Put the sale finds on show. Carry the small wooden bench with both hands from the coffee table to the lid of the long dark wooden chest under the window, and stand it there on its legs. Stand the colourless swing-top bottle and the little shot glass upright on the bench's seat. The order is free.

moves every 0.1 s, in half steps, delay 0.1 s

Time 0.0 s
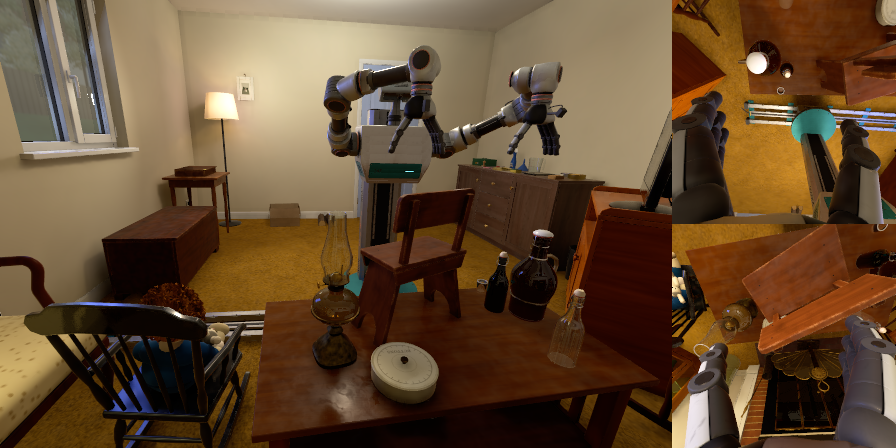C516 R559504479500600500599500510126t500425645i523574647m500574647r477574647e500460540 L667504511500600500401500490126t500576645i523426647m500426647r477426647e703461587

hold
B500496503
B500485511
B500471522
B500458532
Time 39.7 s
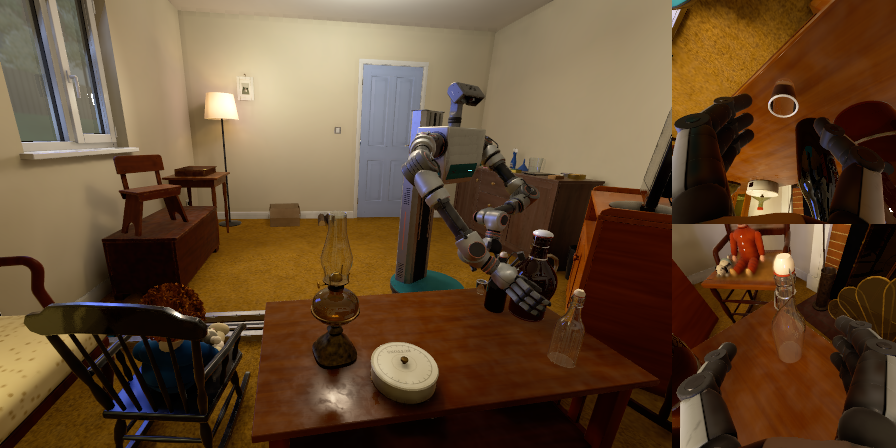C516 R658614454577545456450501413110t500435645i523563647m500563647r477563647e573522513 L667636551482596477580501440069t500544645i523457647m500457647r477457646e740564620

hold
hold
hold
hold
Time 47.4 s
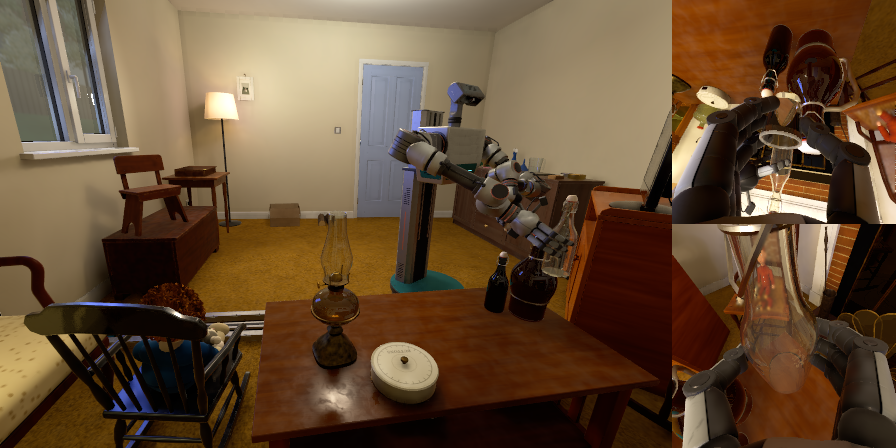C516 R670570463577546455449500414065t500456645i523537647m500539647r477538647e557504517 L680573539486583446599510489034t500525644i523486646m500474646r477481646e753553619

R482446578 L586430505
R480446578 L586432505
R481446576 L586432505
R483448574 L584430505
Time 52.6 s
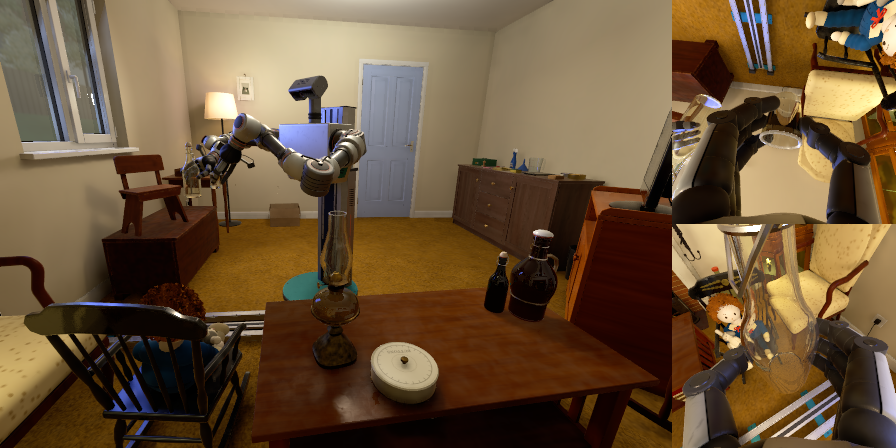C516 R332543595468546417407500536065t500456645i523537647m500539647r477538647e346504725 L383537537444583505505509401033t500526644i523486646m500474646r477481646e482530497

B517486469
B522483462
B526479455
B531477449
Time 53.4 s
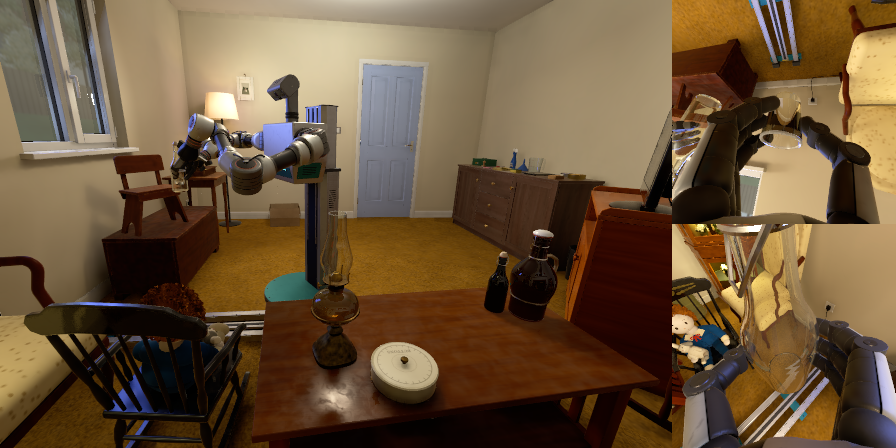C516 R295543635446546429421500561065t500456645i523537647m500539647r477538647e346504759 L328537565448583521476509403033t500526644i523486646m500474646r477481646e405530500

B557475425
B562477422
B567480419
B570484418
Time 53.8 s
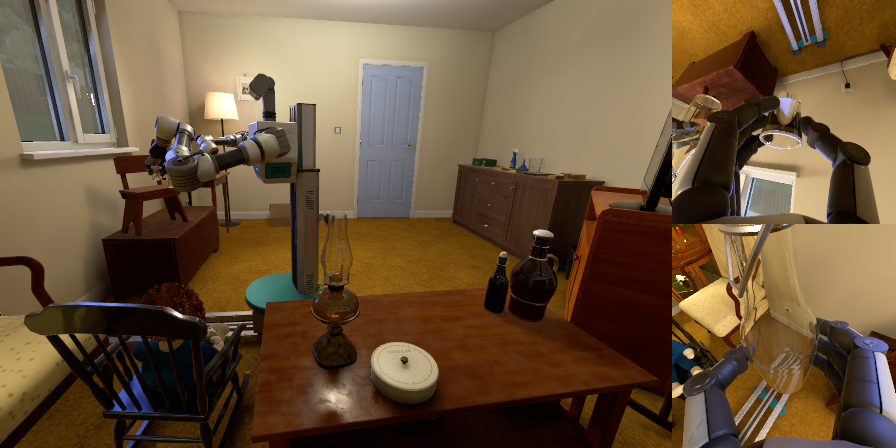C516 R275543664433546442434500575065t500456645i523537647m500539647r477538647e349504772 L293537588453583531457509410033t500526644i523486646m500474646r477481646e361530507

B571488417
B571492417
B572497417
B571502419
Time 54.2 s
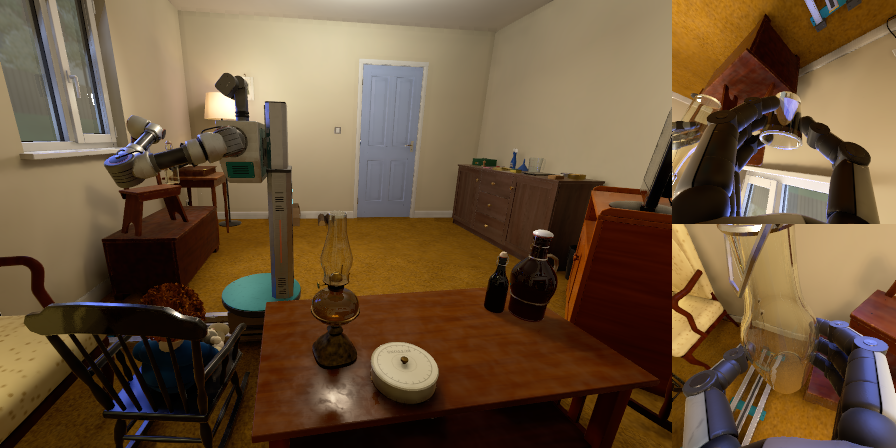C516 R255543701419546463458500591065t500456645i523537647m500539647r477538647e357504785 L251537624464583543434509426033t500526644i523486646m500474646r477481646e287530529

B568506421
B564509423
B559512426
B554515430
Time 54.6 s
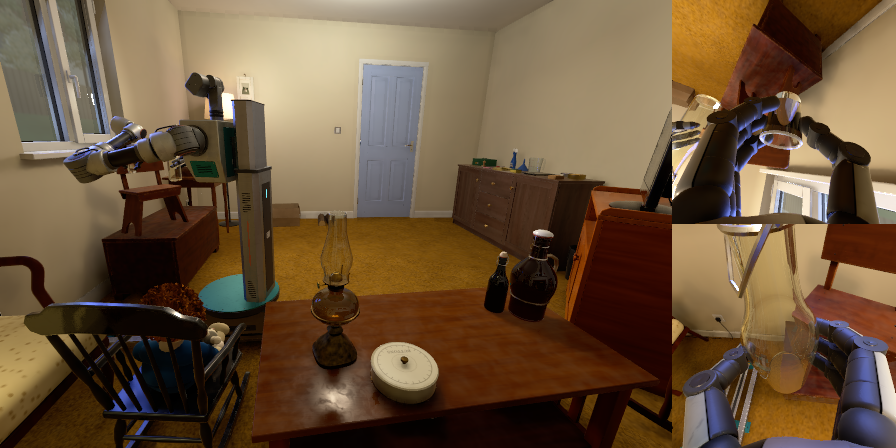C516 R247544725413546481478500598065t500456645i523537647m500539647r477538647e364504785 L227538650474583549420510441033t500526644i523486646m500474646r477481646e249530546

B549517435
B544517440
B538516446
B532516452
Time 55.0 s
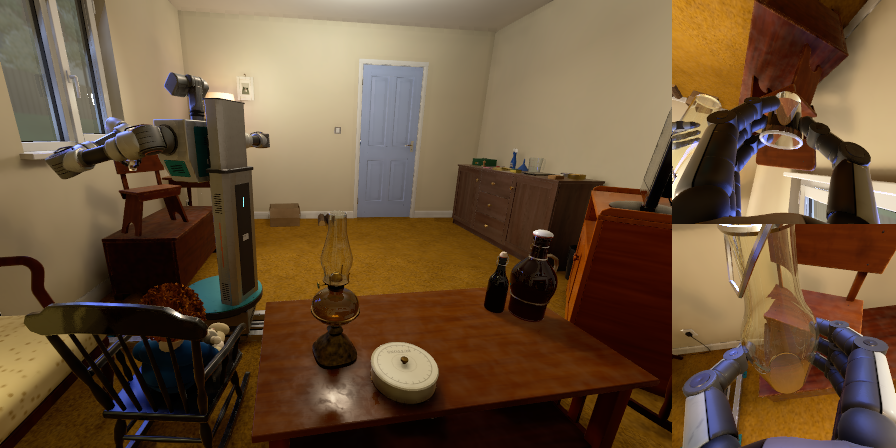C516 R246543744411546498498500600065t500456645i523537647m500539647r477538647e373504780 L212537675484583554410510458033t500526644i523487646m500474646r477481646e213530569

B526515458
B521513464
B517511472
B512508480
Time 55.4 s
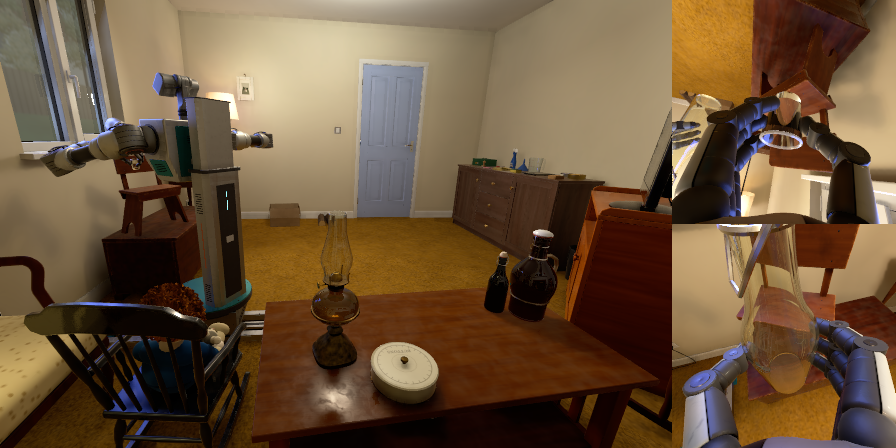C516 R250543754412546510511500599065t500456645i523537647m500539647r477538647e380504772 L206537690491583555405509471033t500526645i523487646m500474646r477481646e193530585

B507505487
hold
hold
hold
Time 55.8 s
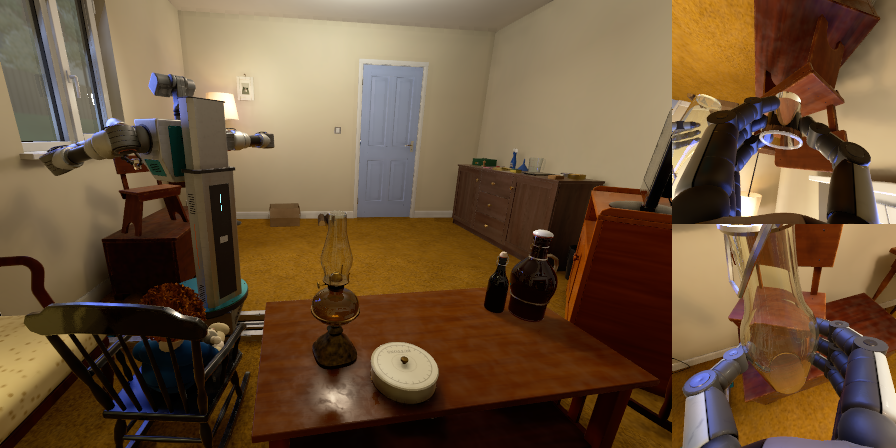C516 R251543757412546514516500599065t500456645i523537647m500539647r477538647e382504770 L205537695494583556404509475033t500526645i523486646m500474646r477481646e187530590

hold
Lt500479493m500516494
hold
hold
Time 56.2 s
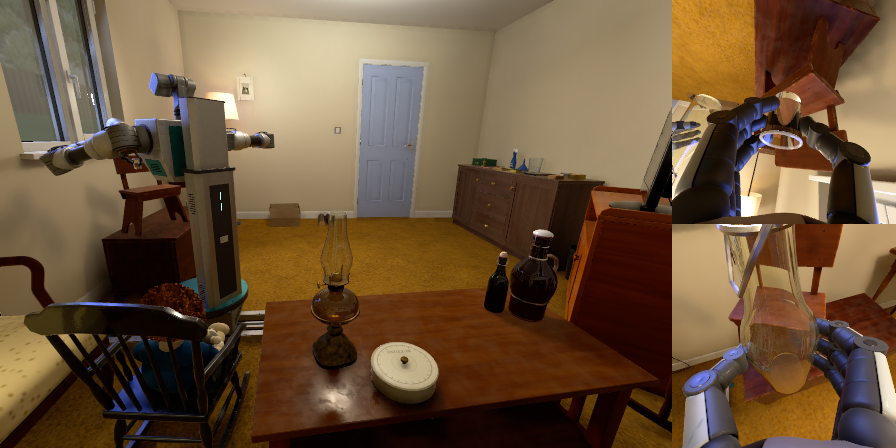C516 R251543757412546514516500599065t500456645i523537647m500539647r477538647e382504770 L205537695493583556404509475033t500526645i523487646m500475646r477481646e187530590

R480498509 L491506517500496500500
R454498518 L478516535498490500500
R430502530 L464530555496486497500
R414504538 L460538566496484497500
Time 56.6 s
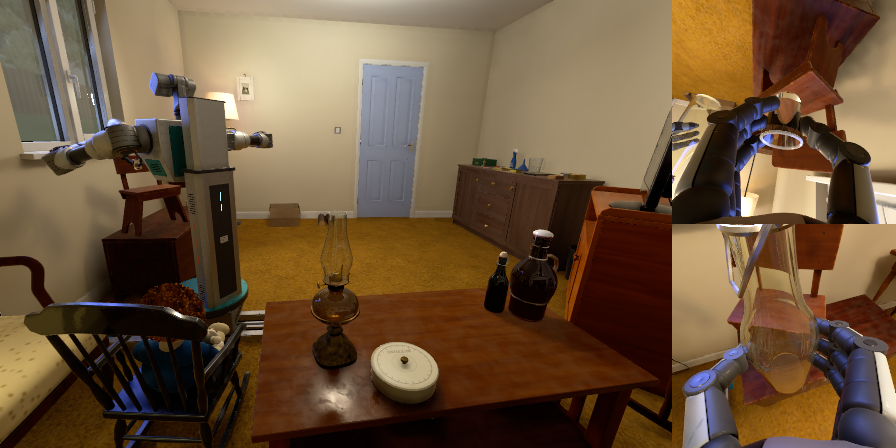C516 R247543758412546514515500599065t500456645i523537647m500539647r477538647e377504772 L203539698492583555405509471033t500526645i523487646m500475646r477481646e188530593

R408506539500502500500 L457542572496480499500
R408508539e405494522 L457544570496480499500
R410512539e410494517 L457546570496480499500
R410512537e411496511 L457548570496480499500
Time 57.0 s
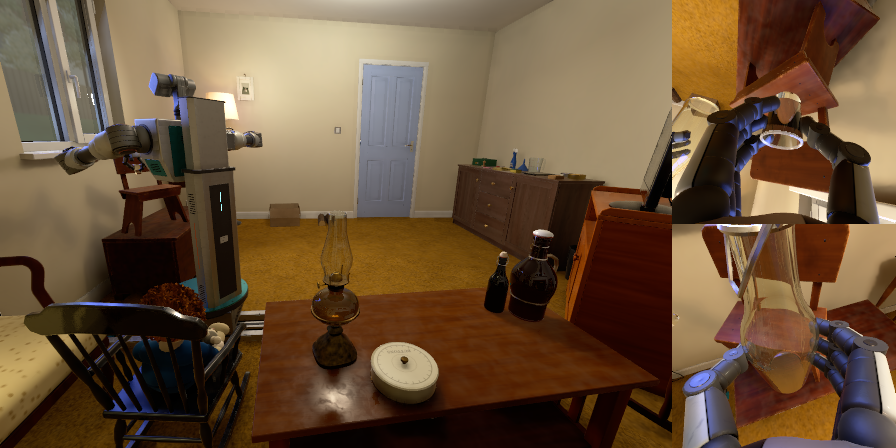C516 R227546766412546514516501599065t500456645i523537647m500539647r477538647e357503778 L194548713487586550409510459033t500526645i523487646m500475646r477481646e192531605

R412516537 L457550570498482500500
R412516539 L457552570498482500500
R419520534 L460550564498482500500
R432522531502502502500 L466550555498484500500
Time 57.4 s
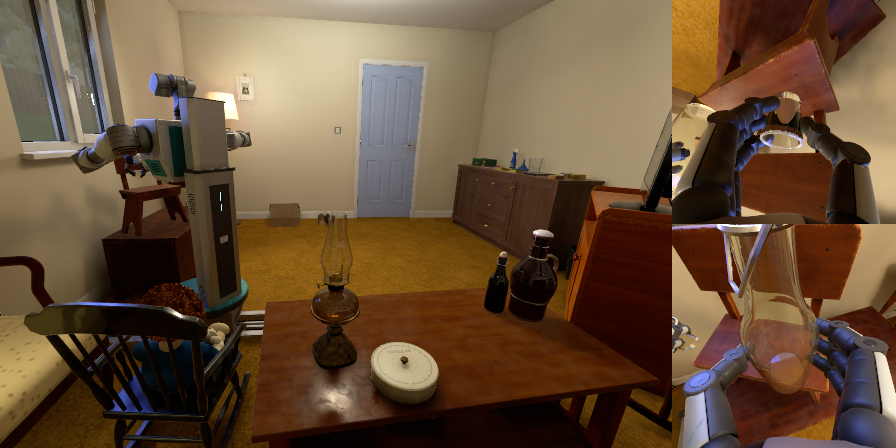C516 R204550775412546514516501599065t500456645i523537647m500539647r477538647e333503778 L183561730481588544417510445033t500526645i523487646m500475646r477481646e201530623

R456532521 L477552537500490500500
R478542510500502500500e470514497 L489552518500494502500
R491536505 L497542506
R498526502 L500528500
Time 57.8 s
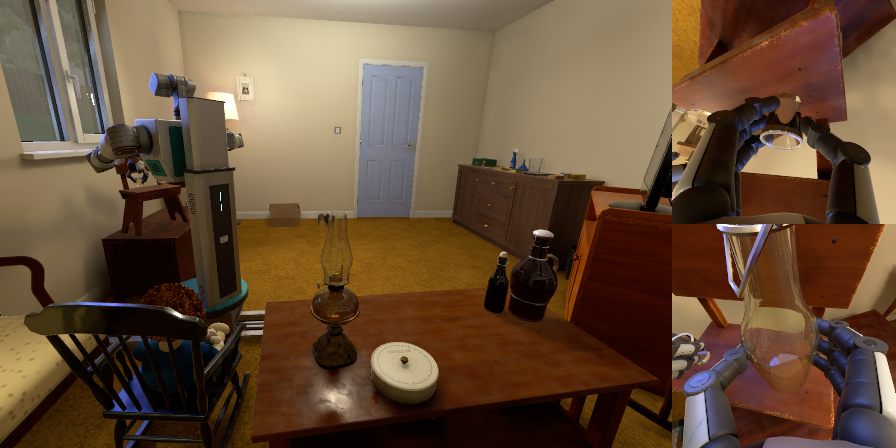C516 R196558779412546515517500599065t500456645i523537647m500539647r477538647e325506777 L178573737479589541421509439033t500526645i523487646m500475646r477481646e206533629

R502520500 L502520500
R502514500 L500518500
R502508498 L500510500
hold
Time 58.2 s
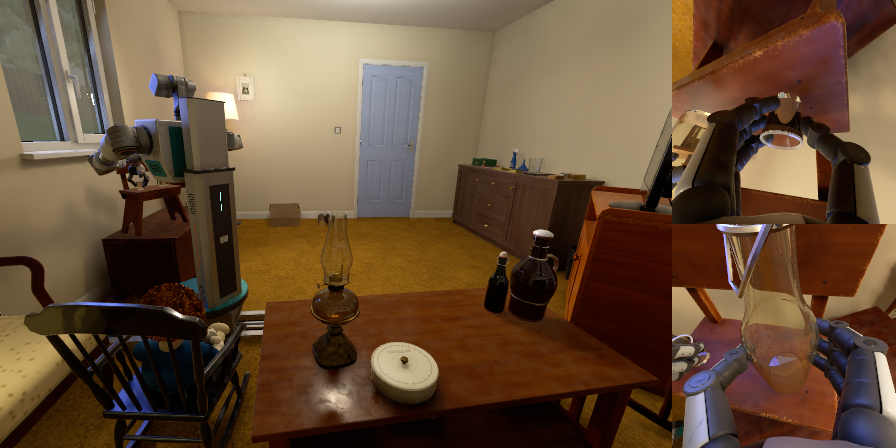C516 R195562779412546515517500599065t500456645i523537647m500539647r477538647e325508777 L178577737478588541421509439033t500526645i523487646m500475646r477481646e207534629

hold
hold
R500500500 L500502500
L500504498
R502502500
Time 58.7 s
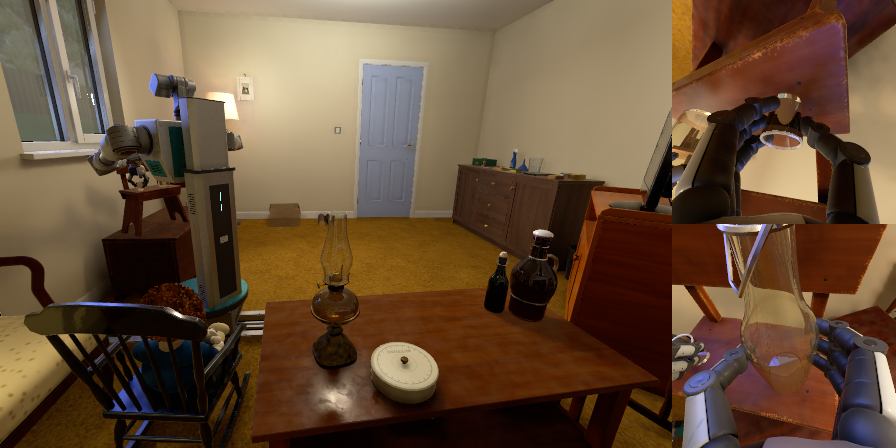C516 R195563779412546515517500599065t500456645i523537647m500539647r477538647e325509777 L178577737478588541421509439033t500526645i523487646m500475646r477481646e207534629

L500504500
hold
hold
R500502500t500519498i500489499m500490499r500488499 Lt500484495i500508497m500511497r500506498
Rt500507500i500496500m500496500r500496500 Lt500494499i500503499m500504499r500502500
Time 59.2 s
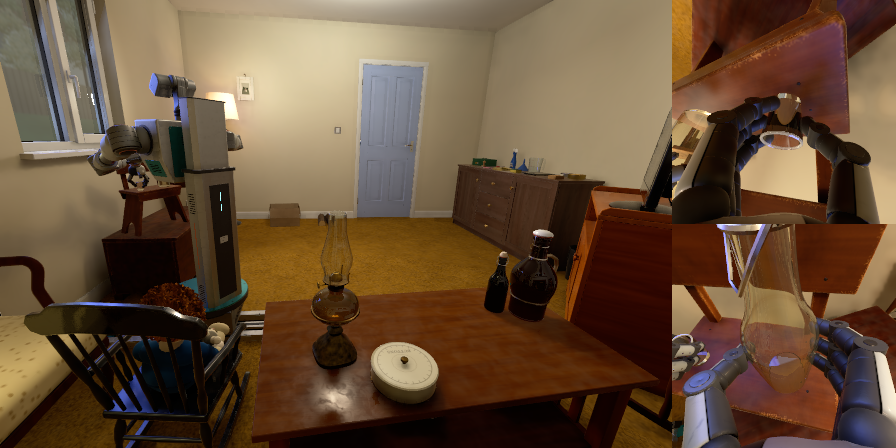C516 R196563779412546515517500599065t500456645i523537647m500539647r477538647e325509777 L178577737478588542421509439033t500526645i523487646m500475646r477481646e207535629

Rt500499500i500501500m500501500r500501500 Lt500501500i500499500m500499500r500499500
Rt500499500i500501500m500501500r500501500 Lt500501500m500499500r500499500
Rt500498500i500502500m500502500r500502500 Lt500502500i500498500m500498500r500498500
Rt500498500i500502500m500502500r500502500 Lt500502500i500497500m500498500r500498500
